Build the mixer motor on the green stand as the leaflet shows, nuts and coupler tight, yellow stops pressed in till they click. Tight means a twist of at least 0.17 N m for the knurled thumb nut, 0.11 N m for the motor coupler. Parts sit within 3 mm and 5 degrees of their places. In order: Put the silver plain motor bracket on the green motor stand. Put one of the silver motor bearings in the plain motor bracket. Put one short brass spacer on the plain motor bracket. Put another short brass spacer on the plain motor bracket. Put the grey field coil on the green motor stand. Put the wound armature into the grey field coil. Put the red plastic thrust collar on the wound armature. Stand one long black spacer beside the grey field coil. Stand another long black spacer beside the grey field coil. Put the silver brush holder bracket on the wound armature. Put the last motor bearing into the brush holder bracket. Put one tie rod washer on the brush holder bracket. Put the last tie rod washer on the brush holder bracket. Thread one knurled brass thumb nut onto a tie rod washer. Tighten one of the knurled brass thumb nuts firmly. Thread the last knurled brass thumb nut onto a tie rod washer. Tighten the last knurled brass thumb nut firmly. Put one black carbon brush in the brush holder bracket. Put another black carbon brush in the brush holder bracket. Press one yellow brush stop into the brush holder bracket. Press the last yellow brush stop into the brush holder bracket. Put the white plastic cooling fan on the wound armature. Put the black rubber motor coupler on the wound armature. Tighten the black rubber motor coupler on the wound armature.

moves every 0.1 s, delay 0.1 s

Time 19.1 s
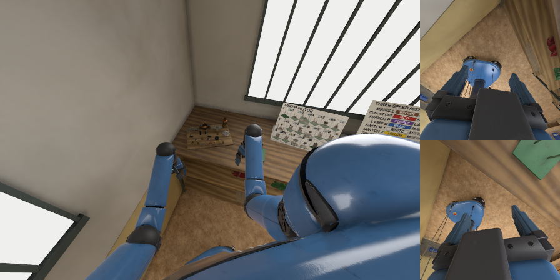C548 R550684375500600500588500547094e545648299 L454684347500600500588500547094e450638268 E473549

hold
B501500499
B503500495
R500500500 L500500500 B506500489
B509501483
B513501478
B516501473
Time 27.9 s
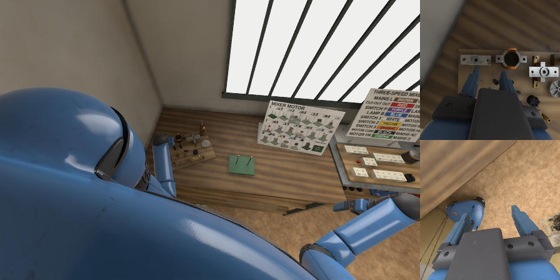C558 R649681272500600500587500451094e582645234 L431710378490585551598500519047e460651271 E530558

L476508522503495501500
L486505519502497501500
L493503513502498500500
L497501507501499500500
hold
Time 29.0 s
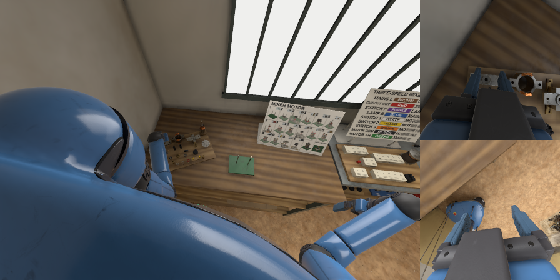C558 R649681272500600500587500451094e582645234 L421714387485583554596500527041e456651282 E530558

L498514499
L499512499500499500500
L500509499
hold
hold
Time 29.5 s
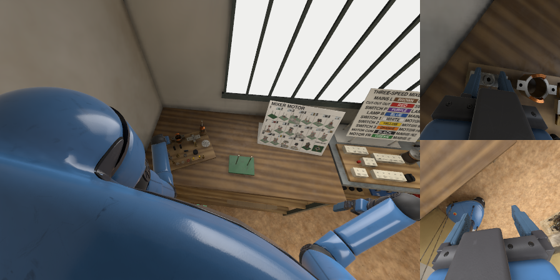C558 R649681272500600500587500451094e582645234 L420722386482583553595501532041e456650283 E530558

L500500500500500500460
L500500500
hold
hold
hold
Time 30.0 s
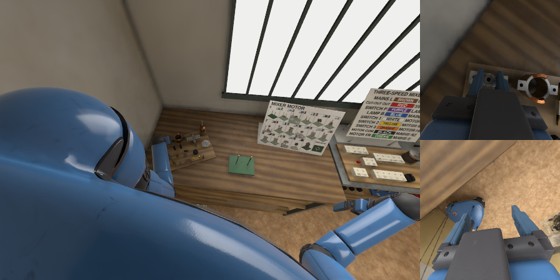C558 R649681272500600500587500451094e582645234 L420722387482583553595501532029e456650283 E530558

hold
L500498500
L500491500
L500484500
L500482500
L500485499
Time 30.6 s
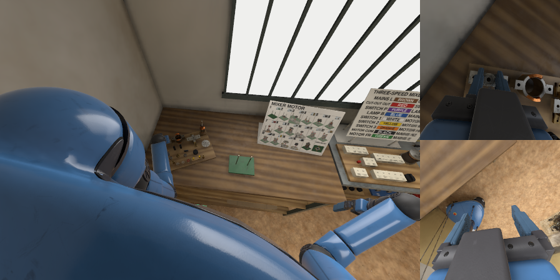C558 R649681272500600500587500451094e582645234 L420717387482583553595501532029e456651282 E530558

L500492499
hold
hold
L502491495
L507482489500501500500
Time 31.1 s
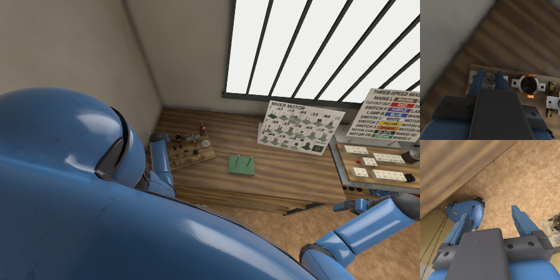C558 R649681272500600500587500451094e582645234 L420715386482583553595501532029e456651281 E530558

L518476483500502500500
L531474479500504500500
L542476480500505500500
L548481482500505500500
L551485485500505499500
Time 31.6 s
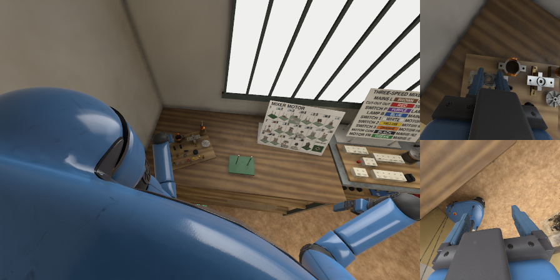C558 R649681272500600500587500451094e582645234 L433703378484583554596501527029e461651269 E530558

L552487486500505499500
L553488487500506500500
L553489488500506500500
L554489487500505499500
L555488488500505499500
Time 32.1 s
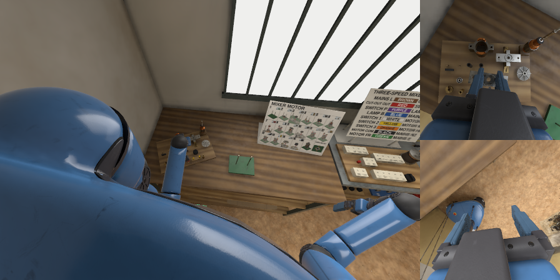C558 R649681272500600500587500451094e582645234 L461695370489583555598501518029e459650259 E530558

L554489488500506499500
L554489488500506499500
L555489489500505499500
L555489489500505500500
L555489488500505500500
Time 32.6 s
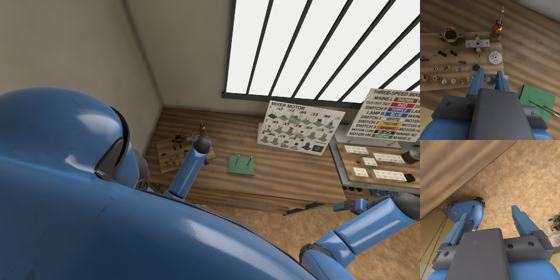C558 R649681272500600500587500451094e582645234 L491689364495583556600500509029e455651262 E530558

L555489488500506499500
L555490488499506499500
L555490488499505500500
L555491487500505500500
L554493487500505499500
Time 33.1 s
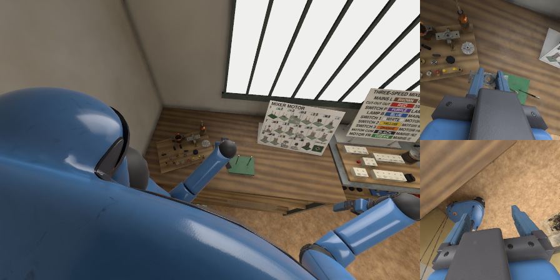C558 R649681272500600500587500451094e582645234 L520683358500583556600501499029e462651272 E530558

L551497487500505499500
L547501488499505500500
L537509490499504500500
L525515493500503499500
L513516496500503499500
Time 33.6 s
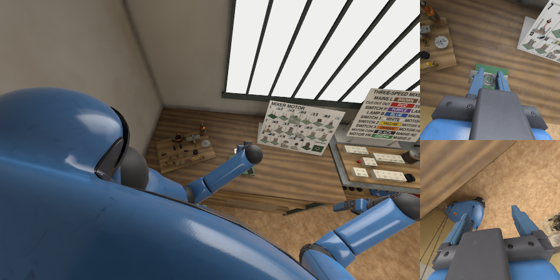C558 R649681272500600500587500451094e582645234 L546683351504583556600501491029e475650279 E530558

L504513499
L501507500
hold
L500500499
hold
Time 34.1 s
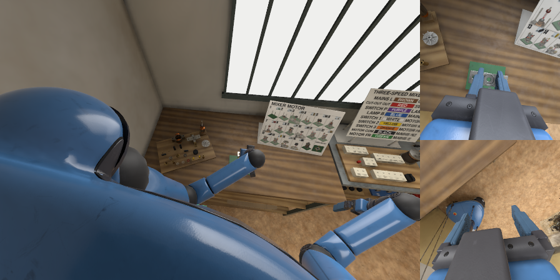C558 R649681272500600500587500451094e582645234 L550689350506583555599500489029e477649280 E530558

hold
hold
hold
L500502500
L500505499
L500506499
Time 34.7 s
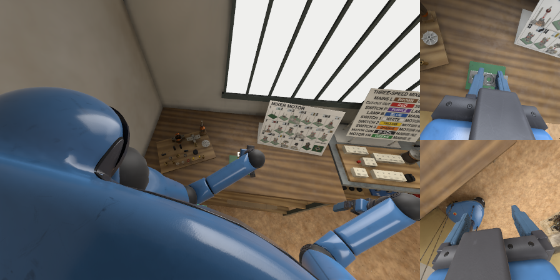C558 R649681272500600500587500451094e582645234 L550689350506583555599500489029e477649279 E530558

L500506500
L500503500
hold
hold
L499509500
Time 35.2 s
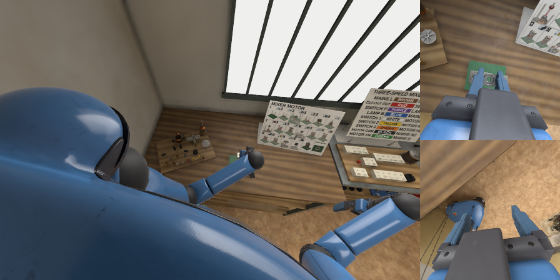C558 R649681272500600500587500451094e582645234 L550692350506583555599500489029e476649279 E530558

L500518500
L500523499
L500525499
L500527500
L500526500
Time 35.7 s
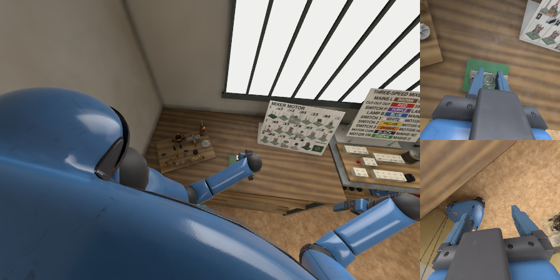C558 R649681272500600500587500451094e582645234 L550701350506583556599500489029e476649279 E530558

L500526499
L500525499
L500524500
L500522500
L500517500
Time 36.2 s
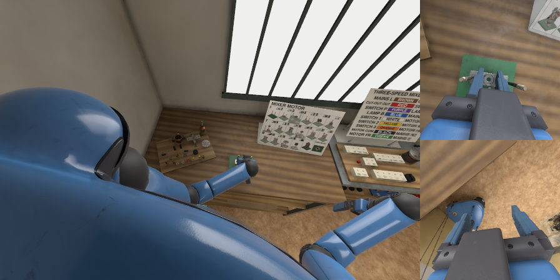C558 R649681272500600500587500451094e582645234 L550716350506583556599500489029e478649280 E530558

L500511499500500500515
L500505499500500500505
hold
hold
L500500500500500500495
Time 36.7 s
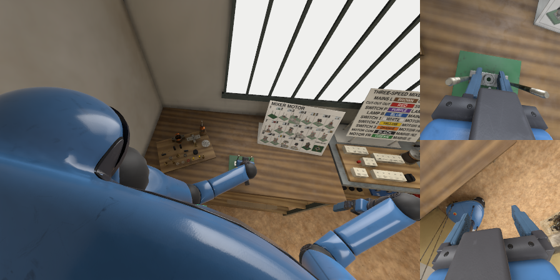C558 R649681272500600500587500451094e582645234 L550722350506583556599500489037e479649281 E530558

hold
hold
hold
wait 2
L498497490500500500505
L497494479
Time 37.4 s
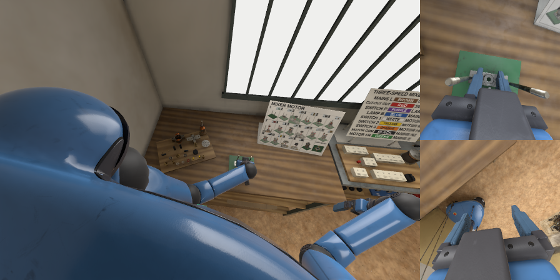C558 R649681272500600500587500451094e582645234 L550722350506583556599500489032e479649281 E530558

L495493474
L492493475
L485494483500498500497
L477494494499497500496
L466495507498496500500
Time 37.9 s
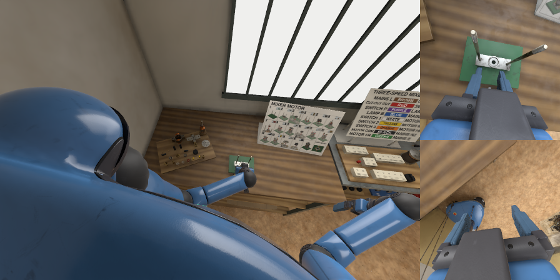C558 R649681272500600500587500451094e582645234 L545718339505583556600500491037e469651275 E530558

L457497516498495500506
L452497520499494501500
L450497521499494501500
L450497520499494500500
L450497519499494500500
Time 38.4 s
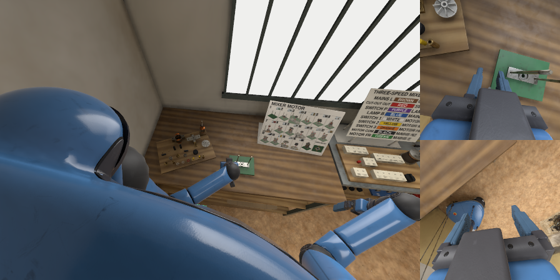C558 R649681272500600500587500451094e582645234 L523716346500585553600500499033e459651269 E530558

L449497517499494500500
L448497516499494500500
L447497514499494501500
L447498513499493501500
L448498511499493500500
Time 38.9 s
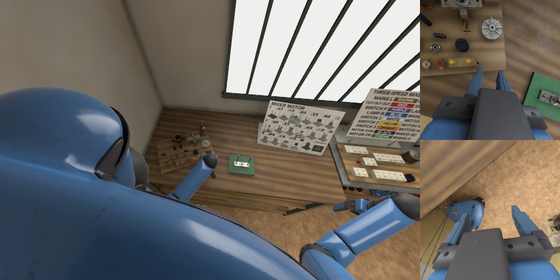C558 R649681272500600500587500451094e582645234 L494715355495587550599500510033e453650260 E530558

L448498510499494500500
L450498510499494500500
L454500510499495501500
L463502512499496501500
L473502514499496500500
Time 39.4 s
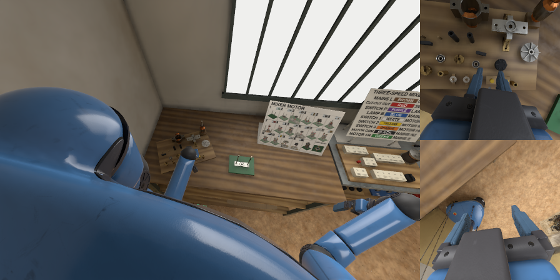C558 R649681272500600500587500451094e582645234 L467714360491588547598499521033e457650255 E530558

L483502513
L490502511500498501500
L495501507
hold
hold
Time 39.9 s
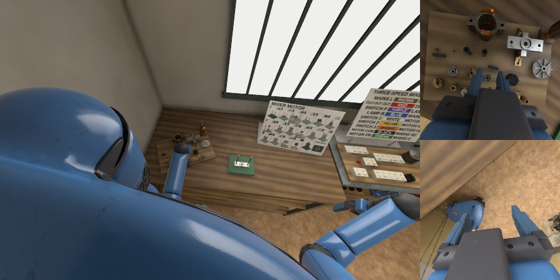C558 R649681272500600500587500451094e582645234 L458715366488588546597500525033e459651260 E530558

hold
hold
hold
L501507498499500500500
L501513496
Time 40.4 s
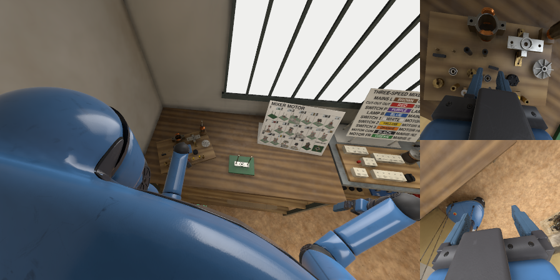C558 R649681272500600500587500451094e582645234 L458715366488588546597500525033e459651260 E530558

L500515497
L500515498
L500512499
L500508500
L500504500
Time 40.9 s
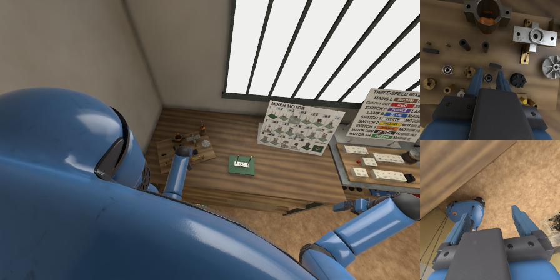C558 R649681272500600500587500451094e582645234 L458723364488589545597500525033e459651261 E530558

hold
L500500500
L500500500500500500467
hold
hold
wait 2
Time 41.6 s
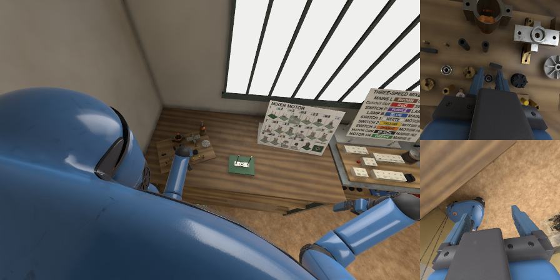C558 R649681272500600500587500451094e582645234 L458724365488588545597500525022e459651261 E530558

hold
L500498500
L500491500
L500484500
L500483500
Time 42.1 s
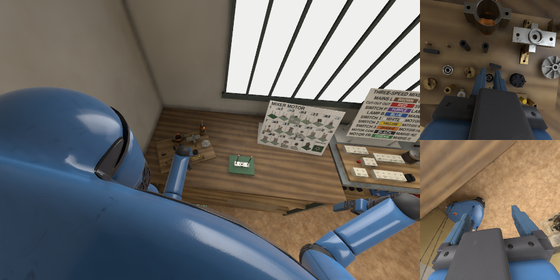C558 R649681272500600500587500451094e582645234 L458721365488588545597500525020e459651261 E530558

L500486500
L499492500
hold
L500499500
hold
L501500498
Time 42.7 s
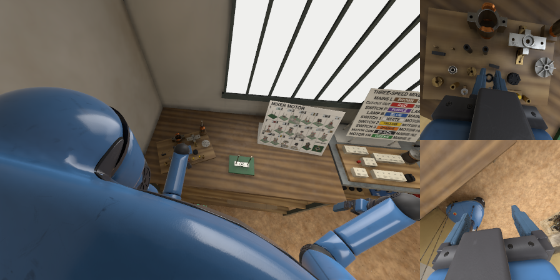C558 R649681272500600500587500451094e582645234 L458716365488589545597500525020e459651260 E530558

L505498492500501500500
L511496485500502500500
L525496480500504500500
L538497479500505500500
L546498481500505500500
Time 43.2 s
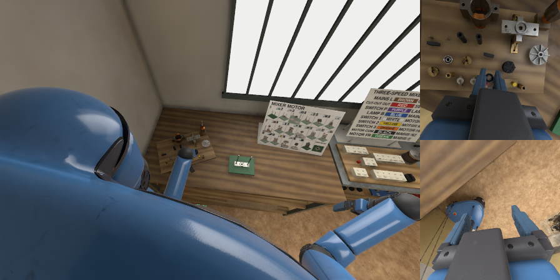C558 R649681272500600500587500451094e582645234 L466715358489588545598501521020e458650255 E530558

L550499484500505499500
L552500486500506499500
L553501487500506499500
L553500487500506499500
L553500487499506499500
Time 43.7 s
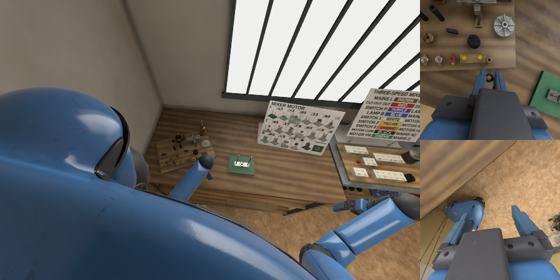C558 R649681272500600500587500451094e582645234 L494715350494588547599500512020e451650257 E530558

L553500488499506499500
L554501487499506500500
L554501488500506500500
L553500488500506499500
L552500490499506499500
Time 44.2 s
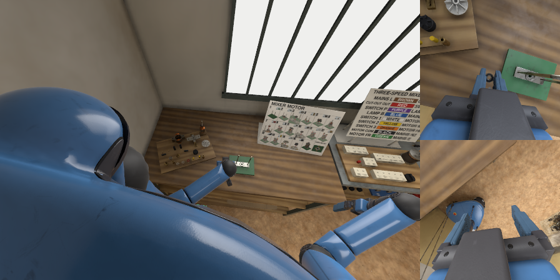C558 R649681272500600500587500451094e582645234 L523715343499588548600501500020e458651269 E530558

L550501492499506500500
L545502497500505500500
L537502503500504499500
L526504512499503499500
L516505519
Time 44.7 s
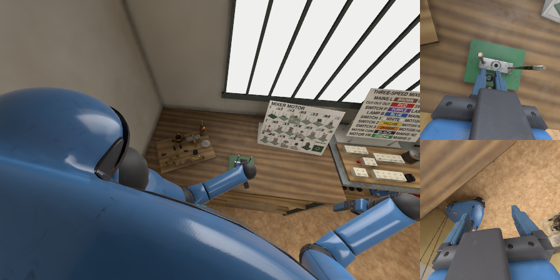C558 R649681272500600500587500451094e582645234 L547716342504588547600500491020e473650277 E530558

L508504519500501500500
L503503515
L500501508
hold
hold
